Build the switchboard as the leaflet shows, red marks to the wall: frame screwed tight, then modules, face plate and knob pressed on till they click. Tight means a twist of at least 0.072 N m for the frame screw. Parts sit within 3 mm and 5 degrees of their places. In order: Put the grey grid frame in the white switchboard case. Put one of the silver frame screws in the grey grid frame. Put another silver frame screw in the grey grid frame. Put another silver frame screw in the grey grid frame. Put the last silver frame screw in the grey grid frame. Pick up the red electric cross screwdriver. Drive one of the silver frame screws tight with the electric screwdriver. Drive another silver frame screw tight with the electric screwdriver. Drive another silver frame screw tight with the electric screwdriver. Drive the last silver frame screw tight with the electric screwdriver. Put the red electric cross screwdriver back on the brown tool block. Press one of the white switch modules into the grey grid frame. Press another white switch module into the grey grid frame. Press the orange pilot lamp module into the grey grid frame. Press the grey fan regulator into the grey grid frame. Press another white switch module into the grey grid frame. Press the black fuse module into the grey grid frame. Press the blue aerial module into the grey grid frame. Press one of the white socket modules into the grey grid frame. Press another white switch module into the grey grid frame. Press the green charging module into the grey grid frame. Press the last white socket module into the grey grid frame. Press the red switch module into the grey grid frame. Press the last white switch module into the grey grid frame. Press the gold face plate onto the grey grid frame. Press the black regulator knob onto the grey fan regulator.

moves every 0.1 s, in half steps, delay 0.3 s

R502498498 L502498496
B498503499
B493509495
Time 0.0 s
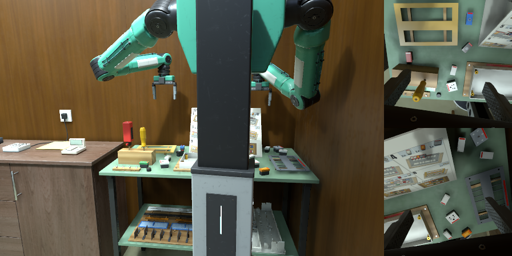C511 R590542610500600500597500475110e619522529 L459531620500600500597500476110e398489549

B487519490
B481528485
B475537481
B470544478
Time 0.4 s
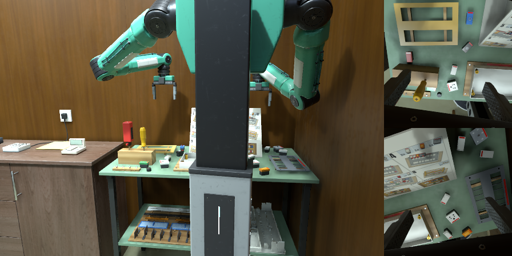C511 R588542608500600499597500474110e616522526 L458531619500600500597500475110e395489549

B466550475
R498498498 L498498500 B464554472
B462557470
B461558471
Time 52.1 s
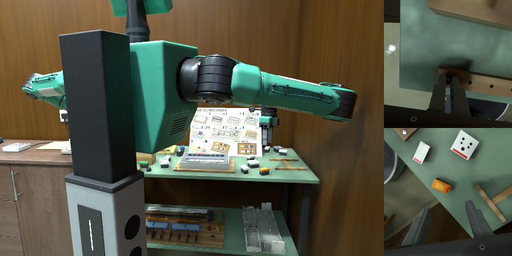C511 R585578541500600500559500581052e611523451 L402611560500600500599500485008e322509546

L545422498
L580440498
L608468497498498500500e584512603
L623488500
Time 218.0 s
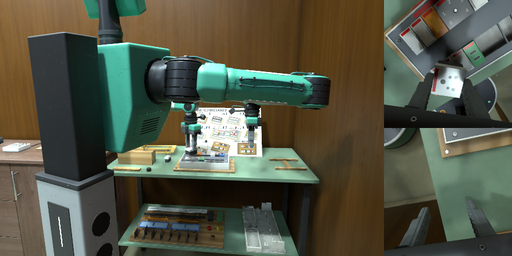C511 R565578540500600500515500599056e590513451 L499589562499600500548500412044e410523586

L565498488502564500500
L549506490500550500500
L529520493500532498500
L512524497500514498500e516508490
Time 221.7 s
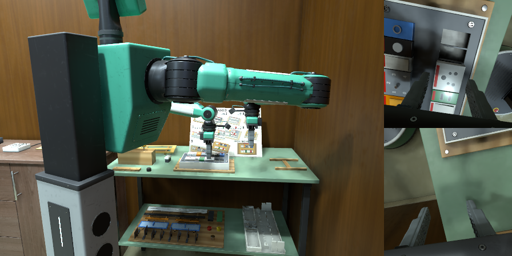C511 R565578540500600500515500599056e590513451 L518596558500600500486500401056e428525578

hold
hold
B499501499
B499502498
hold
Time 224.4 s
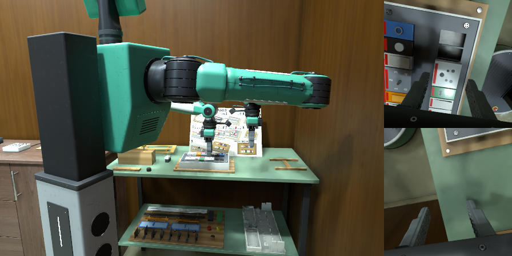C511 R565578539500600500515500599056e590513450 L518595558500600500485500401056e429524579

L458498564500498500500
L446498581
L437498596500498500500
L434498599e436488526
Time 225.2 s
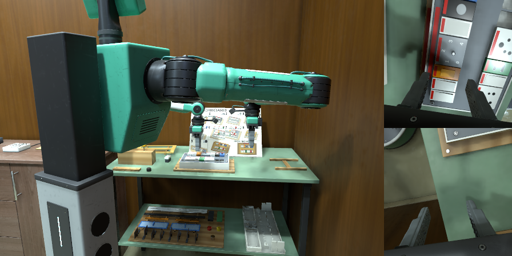C511 R565578540500600500515500599056e590513450 L501595585500600500486500401056e409522587

L405498575500498500500e421490513
L399498566e416488511
L392498554500498500500e411492506
L385498541e405494501
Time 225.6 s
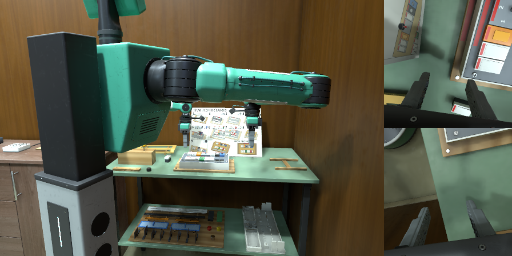C511 R565578539499600500515500599056e590513450 L483595603500600500489500401056e393521591

L380498524500496500500e396492495
L379498510e394492489
L380500497e395492483
L380500489500498500500e395490477
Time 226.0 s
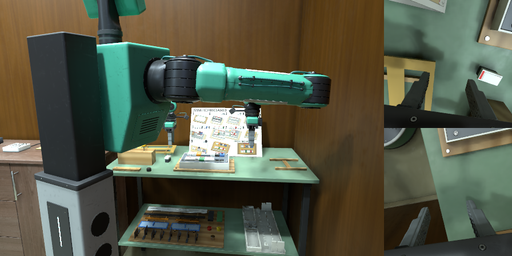C511 R565578540499600500515500599056e590513450 L460594613500600500490500400056e371519591

L381498484
L381498484
L389506484499498502500
L406512486
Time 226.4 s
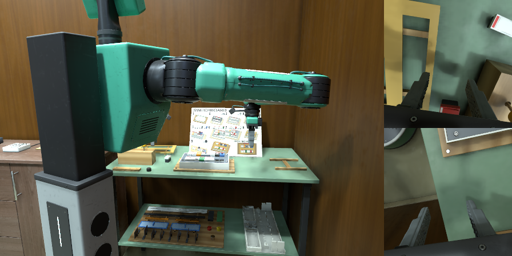C511 R565578540500600500515500599056e590513450 L436594612501600500492500400056e348517586

L442524490
L472530495
L493522498
hold
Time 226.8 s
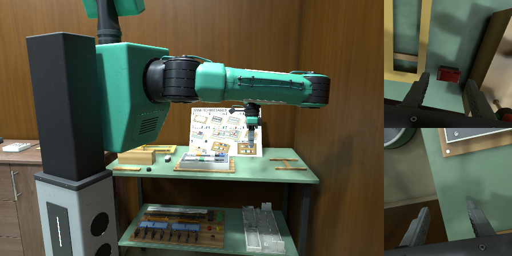C511 R565578539500600500515500599056e590513450 L416597609500600500493500400056e332516579

hold
hold
hold
hold
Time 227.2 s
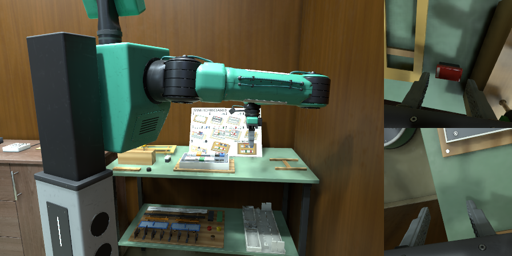C511 R565578540500600500515500599056e590513450 L416600609500600500493500400056e332517579

L501498498
hold
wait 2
L499516496
L497532497
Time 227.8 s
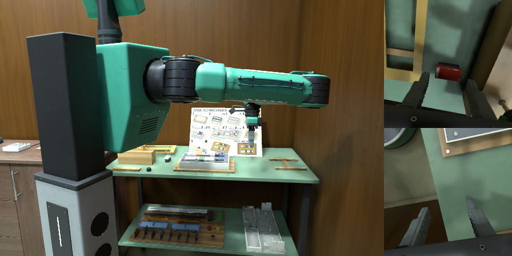C511 R565578540500600500515500599056e590513450 L416600609500600500493500400056e332517579

L497538497e509510504
L500530498
L500516498
hold
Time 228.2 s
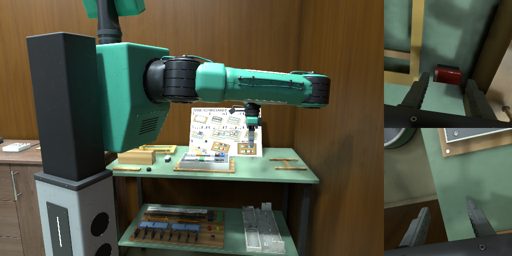C511 R565578540500600500515500599056e590513450 L416606609500600500493500400056e333519579

hold
hold
L500498498502500500472
hold
hold
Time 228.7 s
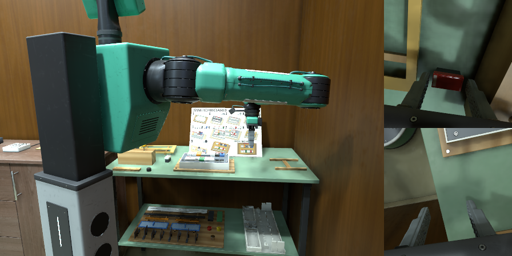C511 R565578540500600500515500599056e590513450 L416608609500600500493500400056e334519580

hold
L500496498
L500476498
L502452500
L515424501500500498500
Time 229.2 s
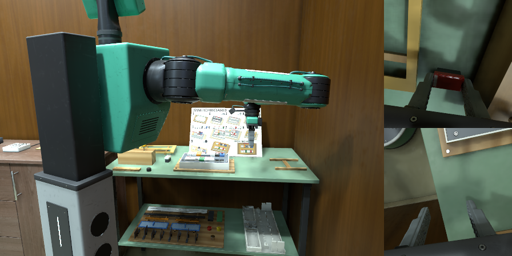C511 R565578540500600500515500599056e590513450 L416608609500600500493500400044e333519579

L534412504
L570430507e555480532
L604458511
L625482512500502502500
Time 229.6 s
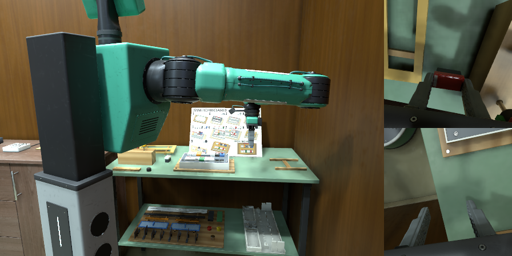C511 R565578539500600500515500599056e590513450 L419594609501600500493500400044e333515580

L628494509
L625498504502502500500
L625496498e619510524
L626496491501502498500e622506517
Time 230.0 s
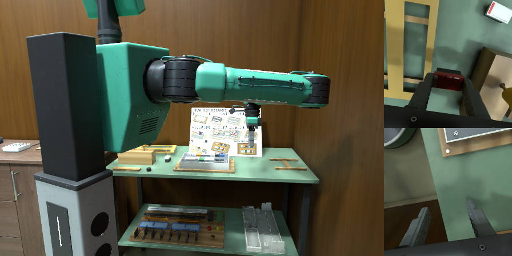C511 R565578540500600500515500599056e590513450 L446589612500600500492500400044e354516588

L626498485e622508509
L623500474e620510501
L621498464502502500500e618510493
L616496451e616510488
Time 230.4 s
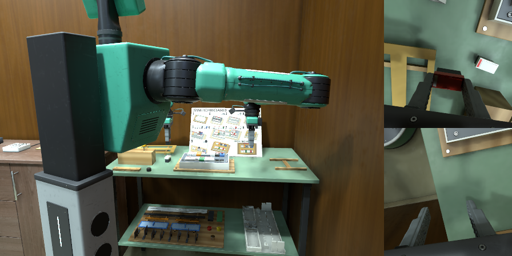C511 R565578540500600500515500599056e590513450 L469589610500600500491500400044e379517592

L607498440500502500500e607506482
L599498426500502498500
L592498415
L582498406501502498500
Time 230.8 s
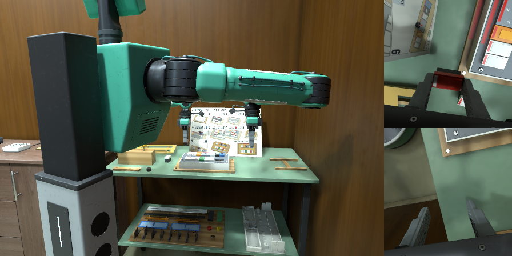C511 R565578539500600500515500599056e590513450 L493589601499600500489500401044e402518590

L574498399e577506470
L569498394500502500500e576506467
L569498394500502500500e579506462
L564498400e574510459
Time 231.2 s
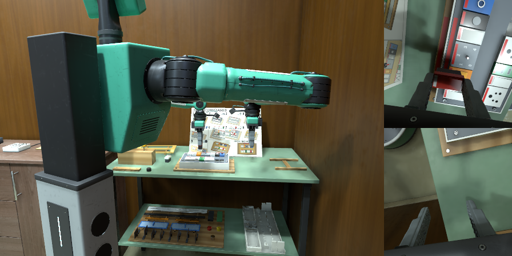C511 R565578539500600500515500599056e590513450 L511589581500600501488501401044e419520584

L556500412500502498500e566508461
L535514442
L516526471
L503520489
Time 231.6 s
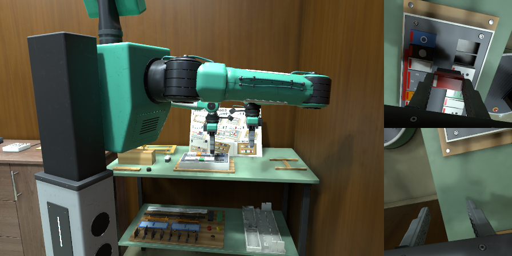C511 R566578539499600500515500599056e590513450 L525589561500600500487500401044e434521576

hold
hold
hold
hold
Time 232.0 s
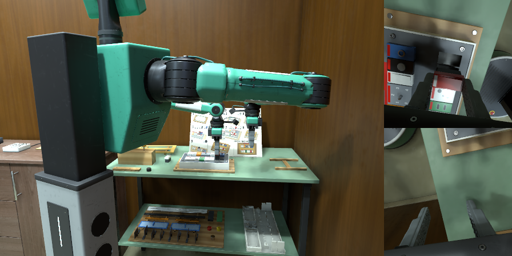C511 R565578540500600500515500599056e590513450 L528593557501600500487500401044e437524574

L496498501
hold
L496496501
hold
hold
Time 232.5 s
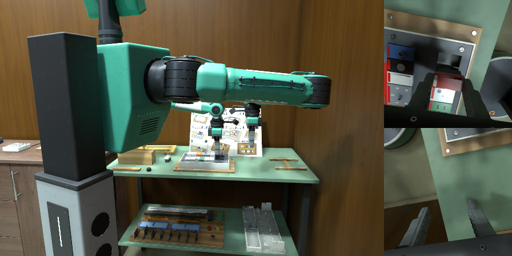C511 R566578539499600500515500599056e590513450 L528593557501600500487500401044e436524574

hold
L496504499500502500500
L494510500500504500500
L494516501
L496520501
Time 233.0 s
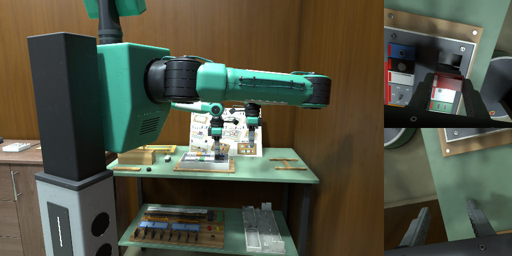C511 R565578539500600500515500599056e590513450 L528593557501600500487500401044e436524574

L498524499
L500524498
L498528499
L498532499
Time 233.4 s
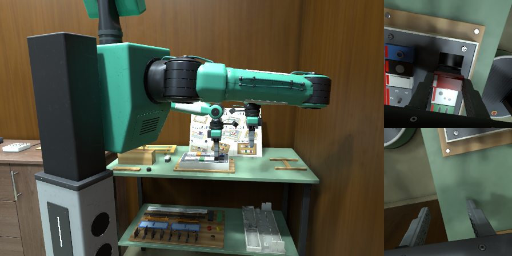C511 R565578539500600500515500599056e590513450 L527597557501600500485500401044e436526573

L498528499
L498522499
L498510499
L498500499
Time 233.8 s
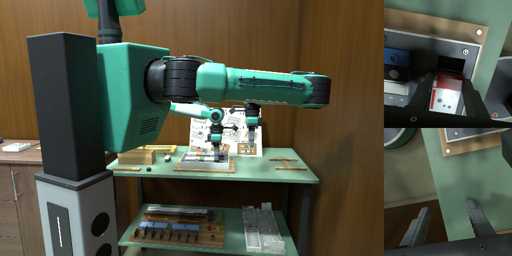C511 R565578539500600500515500599056e590513450 L527601557501600500485500401044e437529572

L498498499
hold
hold
L498498499500502500512
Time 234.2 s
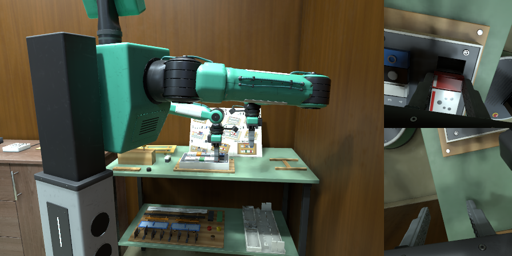C511 R566578540499600500515500599056e590513450 L527601557500600500485500401044e436529573

hold
hold
hold
R486500503 L496486501e502488501
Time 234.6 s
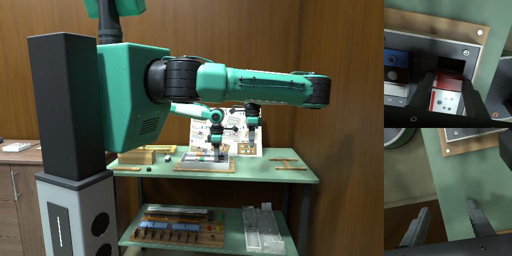C511 R565578539500600500515500599056e590513450 L527602557500600500484500401056e437529572

R470502512 L494464501
R445506526500502498500 L476458520500498500500
R421510538500504498500 L446470548500498500497
R402512547 L419484574500496500500
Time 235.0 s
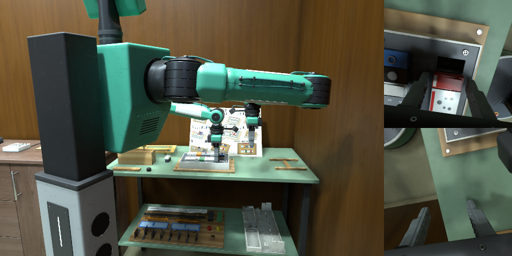C511 R564578540499600500515500599056e589513452 L527600558500600500484500401056e436526573

R393514551502504500500e470516586 L405492583e411490547
R391514552502504500500e464516589 L402498586500498500500e410486543
R391514552500504500500e457516593 L404498586500498500500
R393516549500504500500 L406498585500496500500
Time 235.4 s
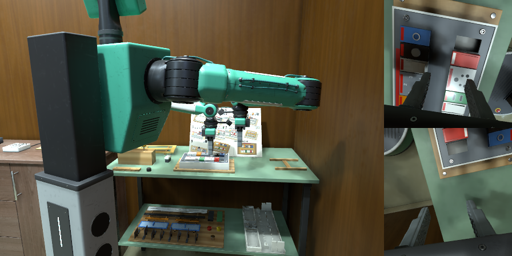C511 R548581549500600499517500598056e585516467 L516594569500600500486500401053e421523582

R393516551500504500500 L404498586
R391516552 L402500586
R389514552502504500500 L404498586500498502500
R391514552502504500500e428516584 L404498586500496502500e424490509
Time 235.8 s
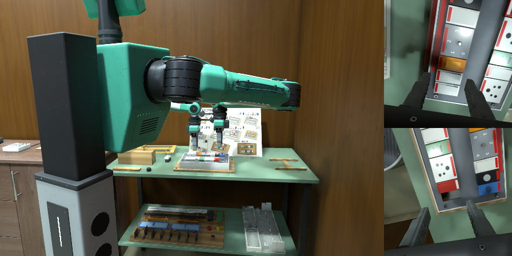C511 R526585560500600500521500598056e576520486 L496594587501600500488501401053e402521589

R391516552502504500500e421514581 L404498586500496500500e427488506
R393516551500504500500e417516574 L406498585e431492503
R393516551500504502500e410518570 L406498585500498500500e438498501
R393514551502504501500e407516564 L406498585500496500500e444496499
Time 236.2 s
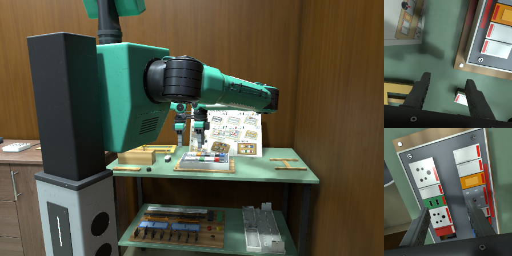C511 R503588571501600499523500597056e561524503 L476594606500600500490500401053e384519592

R393514551502504500500e400512562 L406498585
R399518548 L409498582500496502500
R412522543502504500500 L416498577
R437528530 L434506558
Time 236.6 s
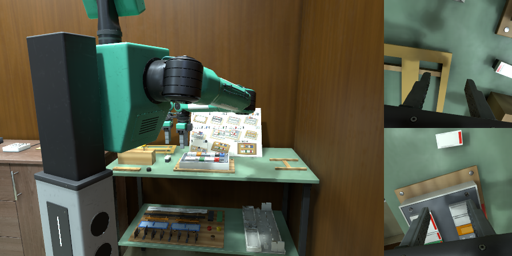C511 R480592583500600500526500597056e541527518 L457595624501600500492500400053e370518591

R467534515 L459520535
R490528502 L483522515
R500514498 L497512503
L500500498502498500500
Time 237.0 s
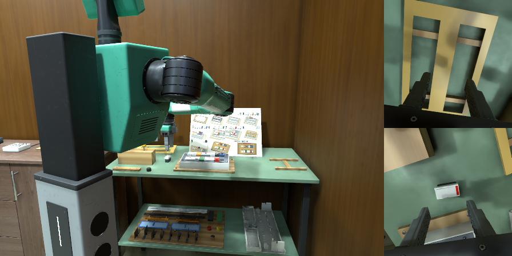C511 R464597591501600499528500596056e526530524 L441596639500600499493499400053e364519590

hold
hold
L501498498
hold
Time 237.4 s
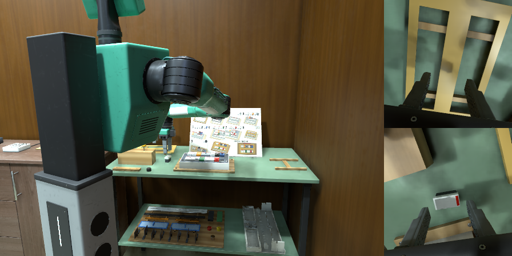C511 R463601592501600500528500596056e525532524 L440599640500600500494500400053e364520590

R505498497 L505498497
L505498495
hold
hold
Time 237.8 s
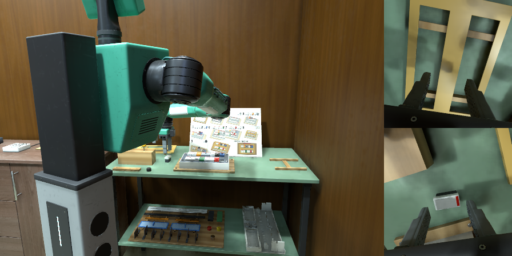C511 R463601592501600500528500596056e526532524 L440599640500600500494500400053e364520590

hold
R500514494
R500532492 L501496498
R500538492
R499530496
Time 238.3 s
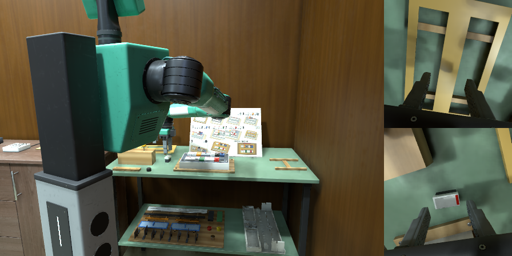C511 R464601592501600500528500596056e526532523 L440599640500600500494500400053e364520590

R499518496
R501504498500500502500
hold
hold
